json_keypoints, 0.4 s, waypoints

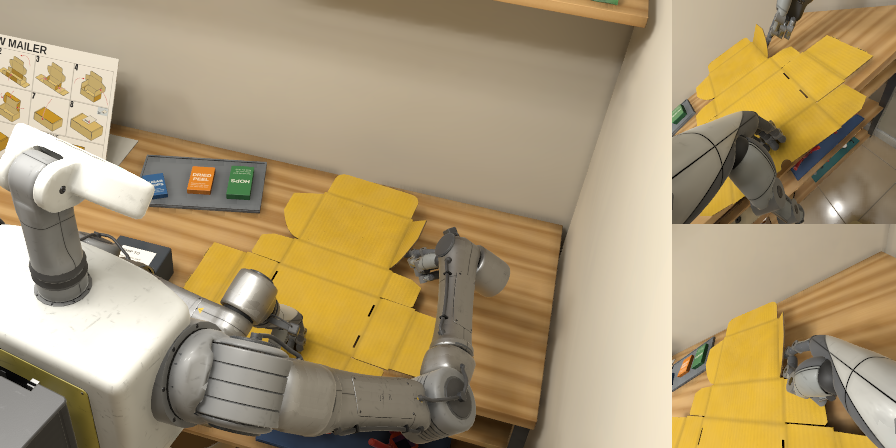R 737 -209 882, -23 84 -49, 91 0 -42, 0, tips 27 86 101, 32 119 131, 5 44 69, -11 41 63. L 452 -93 828, -21 -8 -97, -98 0 21, 89, tips 10 3 133, 25 -106 135, 6 -100 134, -11 -106 131. Base. Camera -461 -587 2111, 68 30 -67, 45 -89 6
{"right": {"points": [764.2, -310.1, 940.8, 727.5, -209.3, 886.0, 745.7, -209.2, 877.7], "thumb": [27.5, 86.5, 101.2], "index": [32.4, 118.8, 131.1], "middle": [5.4, 43.5, 69.2], "ring": [-10.8, 40.5, 63.4]}, "left": {"points": [476.9, -83.8, 945.3, 398.4, -92.9, 839.8, 505.3, -93.1, 816.9], "thumb": [9.9, 2.7, 133.4], "index": [24.8, -105.9, 135.1], "middle": [6.4, -99.8, 134.2], "ring": [-11.3, -105.5, 131.3]}, "base": [0.0, 0.0, 0.000]}

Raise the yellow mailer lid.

{"right": {"points": [771.6, -311.5, 897.1, 737.8, -214.1, 835.0, 755.7, -215.5, 826.2], "thumb": [27.7, 86.3, 101.6], "index": [31.8, 117.9, 131.8], "middle": [5.7, 43.9, 68.8], "ring": [-10.9, 40.6, 63.3]}, "left": {"points": [485.1, -79.7, 964.7, 395.5, -88.8, 866.0, 508.5, -90.3, 833.5], "thumb": [9.8, 3.0, 133.7], "index": [24.8, -101.3, 136.0], "middle": [9.4, -120.8, 135.2], "ring": [-11.3, -105.7, 131.3]}, "base": [0.1, 0.0, 0.000]}
